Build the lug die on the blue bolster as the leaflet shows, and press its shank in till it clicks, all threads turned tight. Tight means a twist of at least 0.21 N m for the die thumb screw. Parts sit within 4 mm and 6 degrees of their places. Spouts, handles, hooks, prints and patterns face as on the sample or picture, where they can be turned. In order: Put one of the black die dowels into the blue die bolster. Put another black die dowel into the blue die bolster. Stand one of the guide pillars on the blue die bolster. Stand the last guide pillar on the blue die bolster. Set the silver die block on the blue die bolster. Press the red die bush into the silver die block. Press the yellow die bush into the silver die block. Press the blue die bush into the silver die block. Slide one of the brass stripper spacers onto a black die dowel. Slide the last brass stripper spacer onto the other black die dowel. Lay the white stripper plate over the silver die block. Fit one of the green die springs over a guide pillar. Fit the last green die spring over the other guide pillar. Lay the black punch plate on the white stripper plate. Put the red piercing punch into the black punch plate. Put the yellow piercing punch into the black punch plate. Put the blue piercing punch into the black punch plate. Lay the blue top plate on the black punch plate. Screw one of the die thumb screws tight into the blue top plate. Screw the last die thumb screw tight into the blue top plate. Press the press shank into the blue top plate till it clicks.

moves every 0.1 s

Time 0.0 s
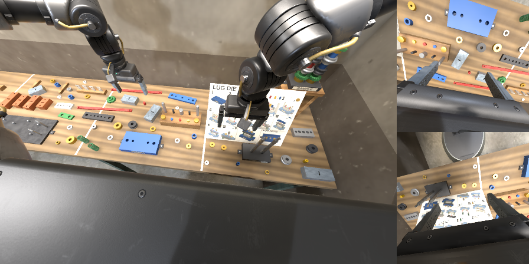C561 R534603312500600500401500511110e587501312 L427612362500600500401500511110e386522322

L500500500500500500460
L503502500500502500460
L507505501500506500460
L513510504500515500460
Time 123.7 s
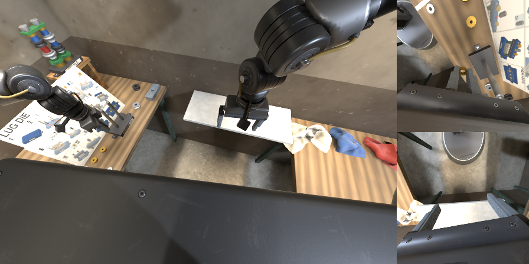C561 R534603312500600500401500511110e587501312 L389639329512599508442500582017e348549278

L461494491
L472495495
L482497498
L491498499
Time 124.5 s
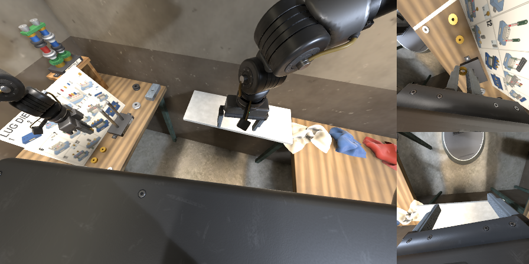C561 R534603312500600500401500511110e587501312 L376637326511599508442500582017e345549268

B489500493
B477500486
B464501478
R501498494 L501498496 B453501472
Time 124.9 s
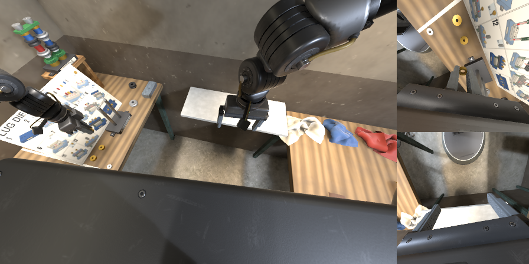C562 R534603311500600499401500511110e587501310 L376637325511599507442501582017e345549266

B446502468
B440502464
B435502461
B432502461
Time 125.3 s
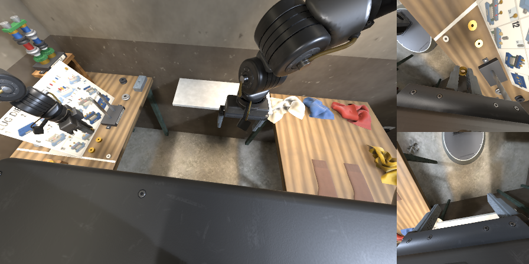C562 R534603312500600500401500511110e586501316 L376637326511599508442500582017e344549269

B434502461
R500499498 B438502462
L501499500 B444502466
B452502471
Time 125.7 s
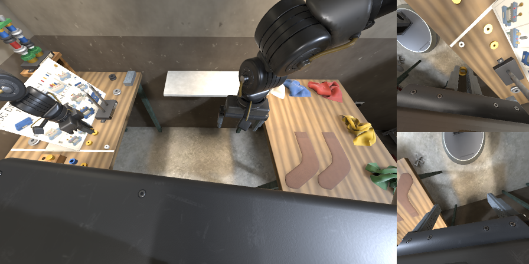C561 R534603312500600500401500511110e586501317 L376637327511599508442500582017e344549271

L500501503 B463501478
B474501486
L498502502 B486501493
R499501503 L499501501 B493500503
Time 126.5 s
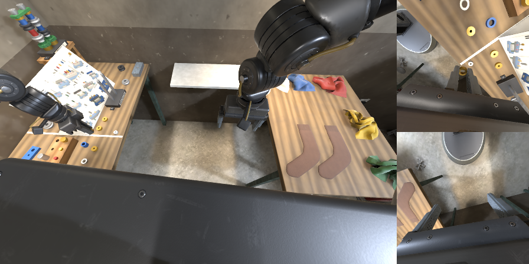C562 R534603312500600499401500511110e589501310 L376637325511599507442501582017e346549272

B452497570
L499499497 B450497572
L501500501500499500500 B451497571
L503499502 B456497564
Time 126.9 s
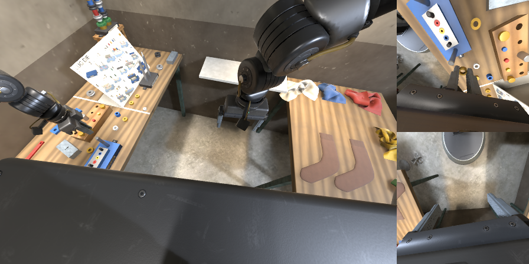C561 R534603312500600500401500511110e589501313 L376637326512599508442500581017e347549274

B462498554
B472499539
B483499524
R503501503 L503501504
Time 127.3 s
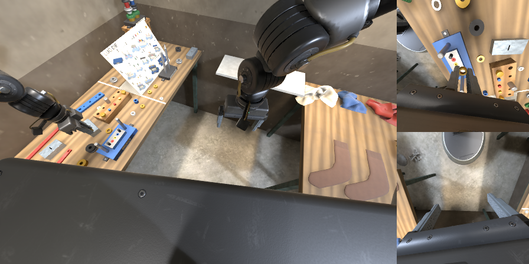C561 R534602313500600500401500511110e588501314 L376637327512599509441500581017e346550270

L504501506499501501500
hold
hold
hold
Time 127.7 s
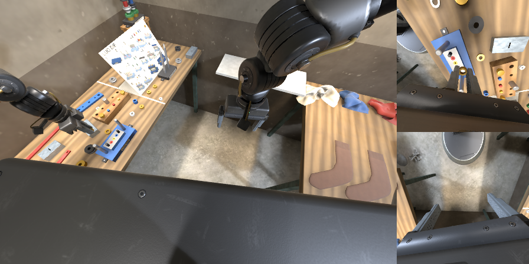C562 R534603312500600500401500511110e586501311 L376637326511599508442500582017e344549268

hold
hold
hold
hold
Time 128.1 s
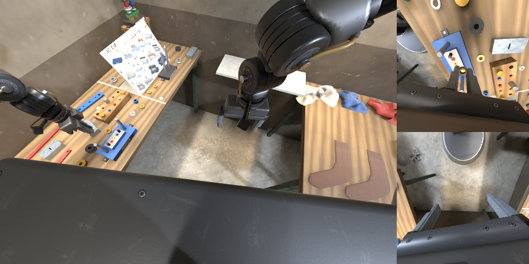C561 R534603312500600500401500511110e587501312 L376637326511599508442500582017e345549269

hold
L504503502500498500500
L508506504500495500500
L513511508500490500500
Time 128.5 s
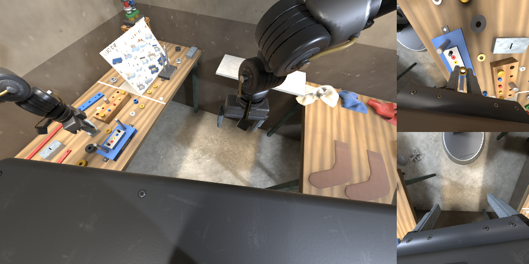C561 R534603312500600500401500511110e587501312 L378639328511599508438500579017e346549271

L516513512500485500500
L518515513500482500500
L518514513500481500500
L518514512500481500500
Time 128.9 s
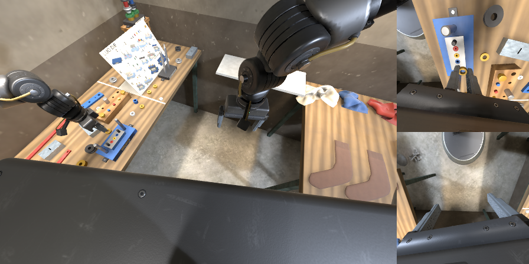C562 R534603312500600500401500511110e587501312 L384644332508599510422500563017e348551279

L517515512500482500500
L516516511501482500500
L515517511501482500500
L510516507500488500500
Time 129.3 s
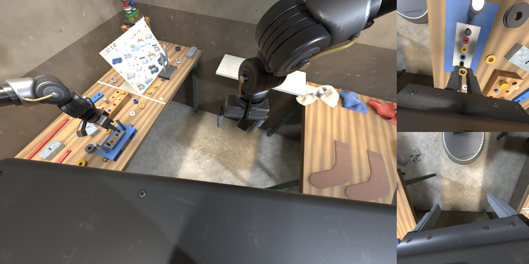C561 R534603312500600500401500511110e587501312 L392652338505599513408500538017e352553288

L506514504500495500500
hold
L500502499
hold
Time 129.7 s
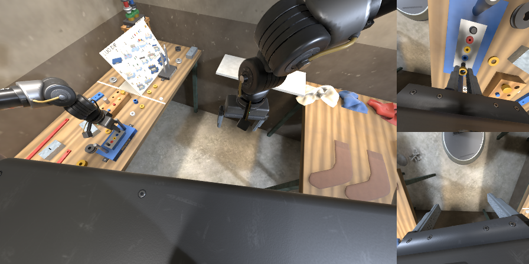C561 R534603312500600500401500511110e587501312 L393655338505599513407500537017e353555290

L500500500
L500500501500499500500
hold
hold
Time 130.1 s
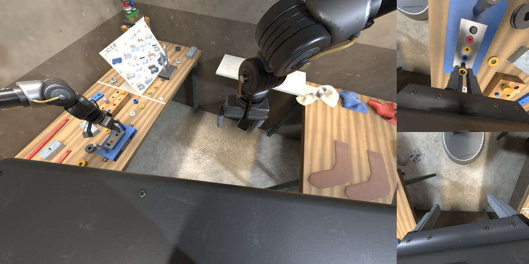C561 R534603312500600500401500511110e587501312 L392655338505599513407500536017e353555290

hold
L500500499
L501502500
L501504500
L500505500
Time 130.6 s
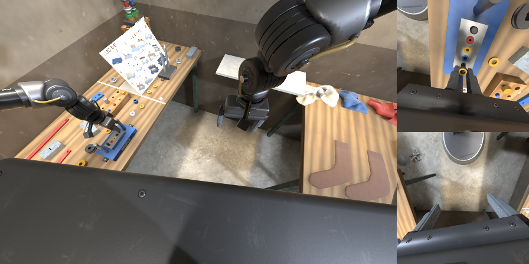C561 R534603312500600500401500511110e587501312 L393656338505599513407500536017e354555291

L500505500
L500507500
L500509499
L500509499e502502503
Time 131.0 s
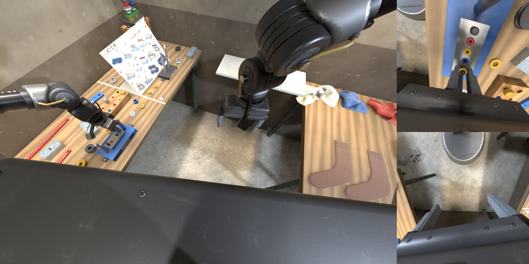C561 R534603312500600500401500511110e587501312 L392659338505599513407500536017e354557291

L500507500e502499504
L500505500
L500503500
L501502499
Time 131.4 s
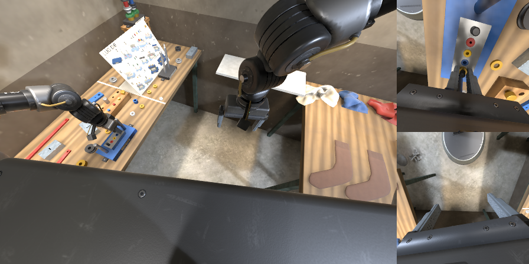C561 R534603312500600500401500511110e587501312 L392661338505599513407500536017e355557292

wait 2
L500500500
hold
L500500500500500500517
hold
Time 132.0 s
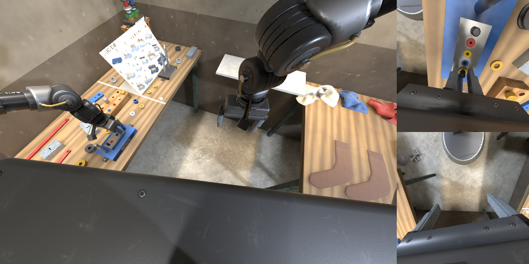C561 R534603312500600500401500511110e587501312 L392661338505599513407500536028e355557292

hold
hold
L500496500
L500490500
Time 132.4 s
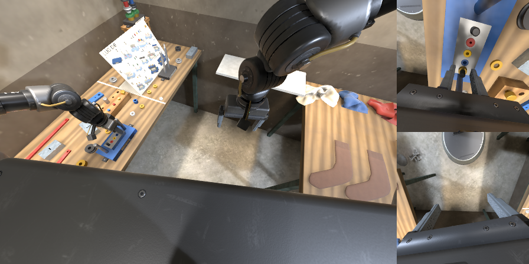C561 R534603312500600500401500511110e587501312 L392660338505599513407500536034e355557292

L500480500
L500469500
L500461499
L501458500
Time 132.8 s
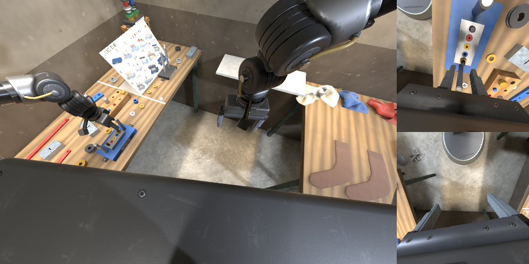C561 R534603312500600500401500511110e587501312 L392647338505599513407500536034e353552289

L501464500
L500475500
L500486500
hold
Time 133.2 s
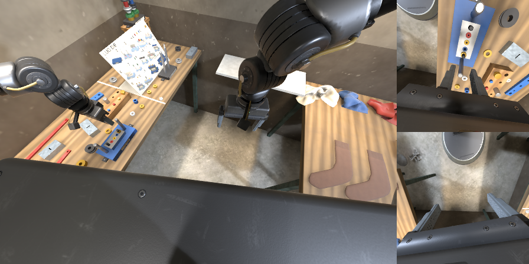C561 R534603312500600500401500511110e587501312 L392637338505599513407500536034e351549287

hold
hold
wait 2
B500500506
B500500517
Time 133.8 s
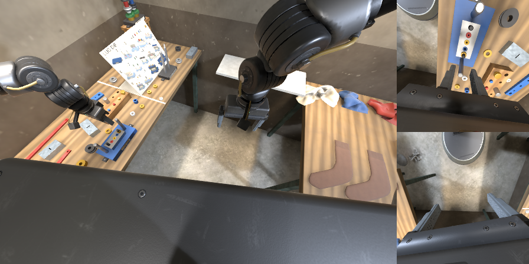C561 R534603312500600500401500511110e587501312 L392637338505599513407500536034e351549287

B500500531
L498500498 B500500543
L497500498 B500500554
R498500500 B500500563
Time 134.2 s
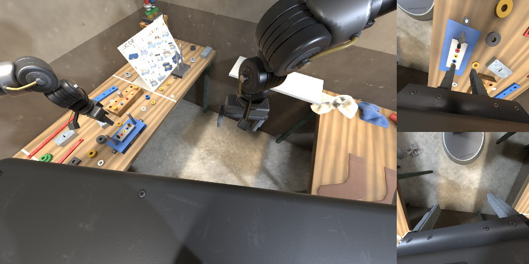C562 R534603312500600500401500511110e587501312 L392637338505599513407500536034e351549286

L499500499 B500500570
B500500574
R500499499 B501500578
B501500579
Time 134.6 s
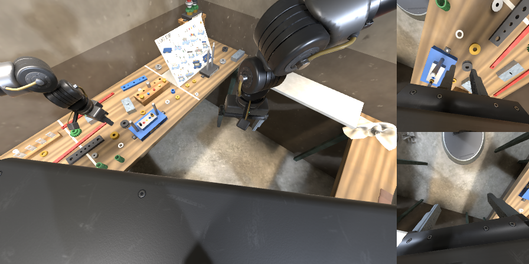C561 R534603312500600500401500511110e586501312 L392638338505599513407500536034e351549286

B501500579
B501500576
B501500568
B501500561
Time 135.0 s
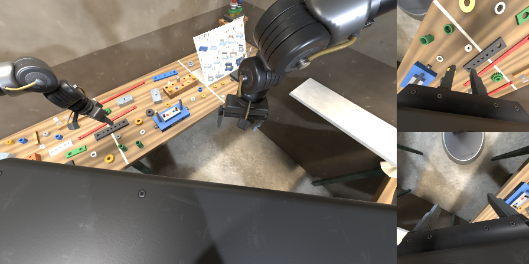C561 R534603312500600500401500511110e587501312 L392638338505599513407500536034e352549286

B501500553
B501500542
B500500530
R502500500 L502500501 B500500518
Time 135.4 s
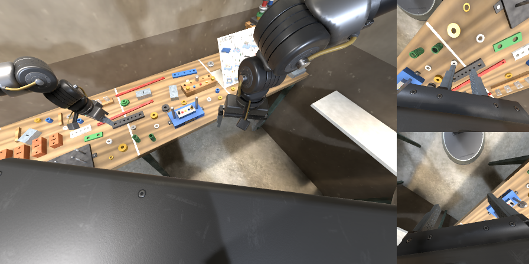C561 R534603312500600500401500511110e587501312 L392638338505599513407500536034e351549286

L502499501
L502499501
L502499501
hold
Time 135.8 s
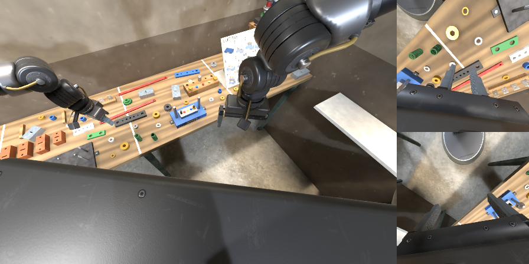C561 R534603312500600500401500511110e586501312 L392637338505599513407500536034e351549287

hold
hold
R500500499
hold
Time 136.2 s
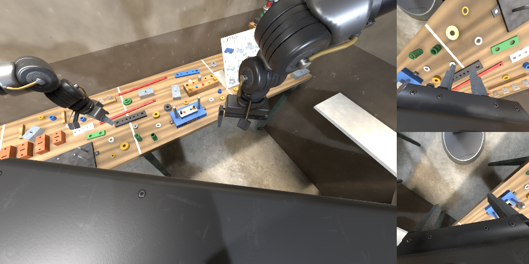C561 R534603312500600500401500511110e587501312 L393637338505599513407500536034e352549287

hold
hold
L499503495
L498506489499500500500
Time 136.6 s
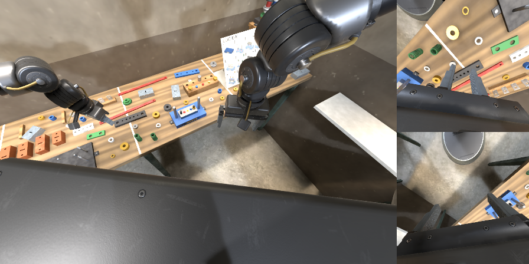C561 R534603312500600500401500511110e587501312 L392638338505599513407500536034e351549286

L496512481498500501500
L495517473497500502500
L493522464496500502500
L492526458496500501500
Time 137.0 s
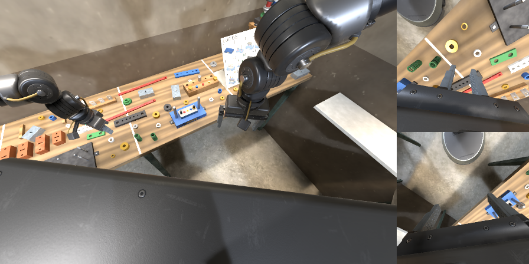C561 R534603312500600500401500511110e587501312 L390644327503600509407499536034e349551282

L491530456496500501500
L491531457496500501500
L493530465496500502500
L495527475496500502500
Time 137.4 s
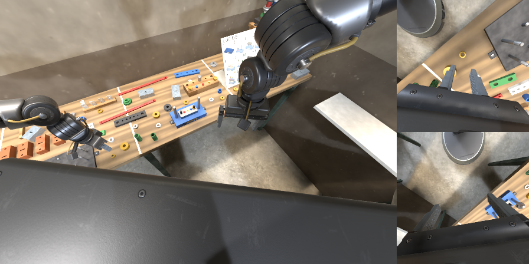C561 R534603312500600500401500511110e587501312 L387657310501600503407500536034e347555276

L497521486497500501500
L499515493
L500508498499501500500
hold
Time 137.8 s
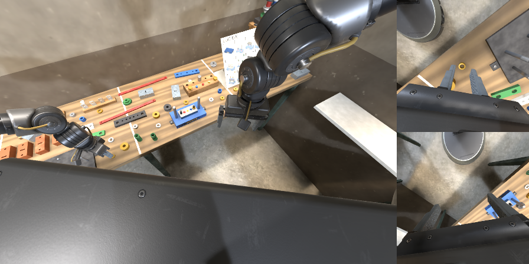C561 R534603312500600500401500511110e587501312 L386664306500600500407500536034e348557276

L500500500500500500500
hold
hold
L501504501
L501509502
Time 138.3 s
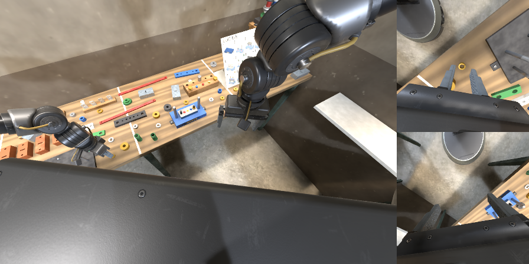C561 R534603312500600500401500511110e587501312 L387664307500600500407500536034e348557277

L502516502
L502520503e506506514
L502519502
L501513502
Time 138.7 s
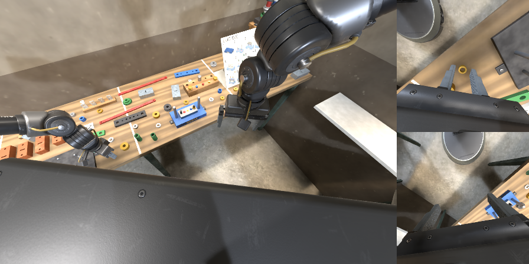C561 R534602312500600500401500511110e587501312 L387672308500600500407500536034e350559282

L500507499
hold
hold
hold
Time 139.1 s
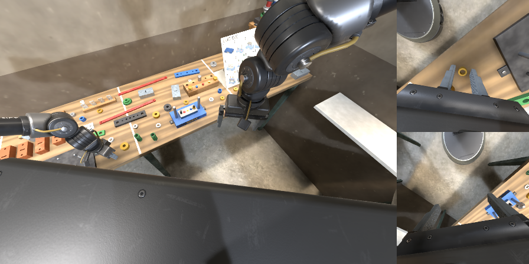C561 R534602312500600500401500511110e587501312 L387673308500600500407500536034e350560283

hold
L501500501500500500466
hold
hold
hold
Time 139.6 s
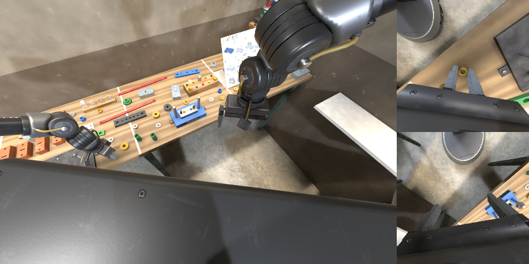C561 R534602312500600500401500511110e587501312 L387673308500600500407500536018e350560283

hold
hold
L500496499
L500491499
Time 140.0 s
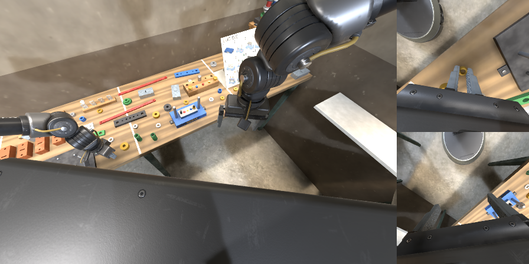C561 R534602312500600500401500511110e587501312 L387672307500600500407500536017e350560282

L502482501500502500500
L504472503500506500500
L509464506500508500500
L516458511500508500500
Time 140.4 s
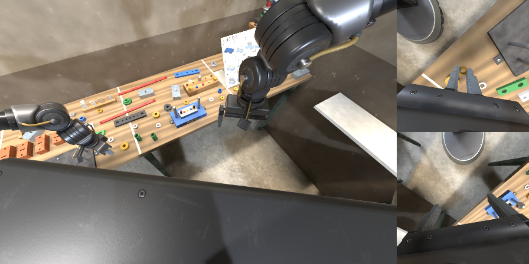C561 R534602312500600500401500511110e587501312 L390660309500600500410500544017e349556280

L525459518499508501500
L533464524499509501500
L539472528500509500500
L543478530500508500500e527490548
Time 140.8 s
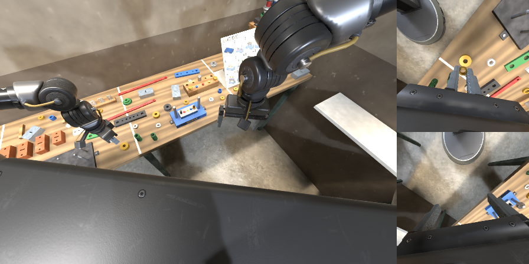C561 R534602312500600500401500511110e587501312 L403647319500600500416500554017e354553291

L544483530500508500500
L544484531500508500500
Re500501500 L544485530500508500500e538484545
L544484531500509500500e540480542
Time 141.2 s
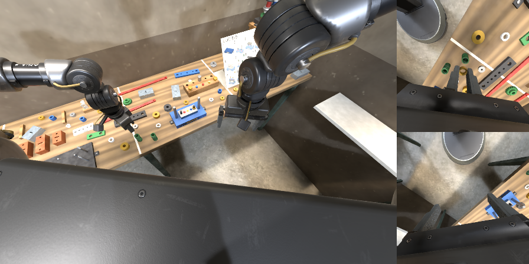C561 R534603312500600500401500511110e587501312 L422640332500600500423500564017e368549311

L544484531500509500500e541484537
L544485530500508500500e540488532
L544484531500508500500e543480530
L544484531500508500500e547478528
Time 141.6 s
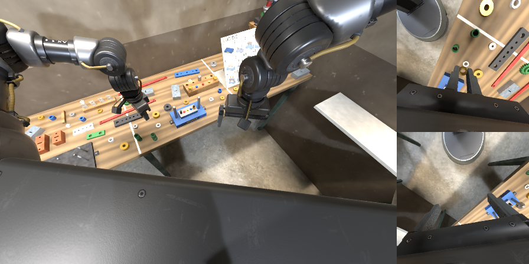C561 R534602312500600500401500511110e587501312 L440634345500600500431500573017e385541325

L543485531500508500500e544483523
L544485531501508500500e545489520
L544486531501509499500e546491517
L544489531501509499500
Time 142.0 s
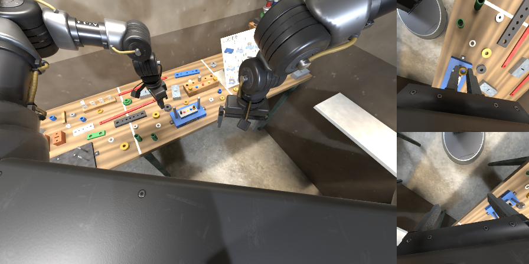C561 R534603312500600500401500511110e587501312 L457628358500600500441500580017e404535334

L541500529500508500500
L539515527500508500500
L531533522501508500500
L522545516501506500500
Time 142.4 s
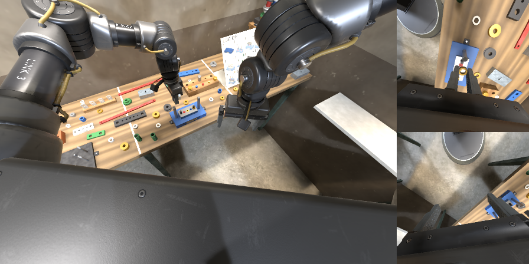C561 R534603312500600500401500511110e586501312 L472636369500600500450500587017e423539339

L511548509501504500500
L504544504
L500536501
L500524500
